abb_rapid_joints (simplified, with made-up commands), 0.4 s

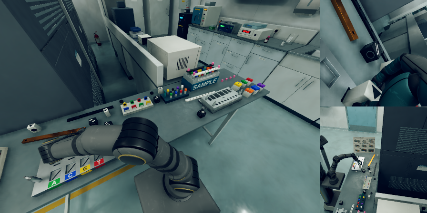R joints -56 25 2 94 -53 62 81, 412 320 64, 9 -28 -96, 99 -4 11, 10, tips 8 24 103, 13 55 106, 5 38 53. Torso joints 489. Base. Camera 11 123 583, 62 -32 -72, -45 -89 0
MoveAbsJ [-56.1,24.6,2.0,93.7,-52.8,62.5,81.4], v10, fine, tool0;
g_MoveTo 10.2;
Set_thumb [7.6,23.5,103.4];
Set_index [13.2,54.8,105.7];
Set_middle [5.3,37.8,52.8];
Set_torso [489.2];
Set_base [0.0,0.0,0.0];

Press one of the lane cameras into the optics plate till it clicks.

MoveAbsJ [-54.7,20.9,1.9,96.8,-51.2,58.5,83.8], v40, fine, tool0;
g_MoveTo 0.0;
Set_thumb [15.7,54.3,90.6];
Set_index [18.6,23.0,90.4];
Set_base [0.0,0.2,0.0];
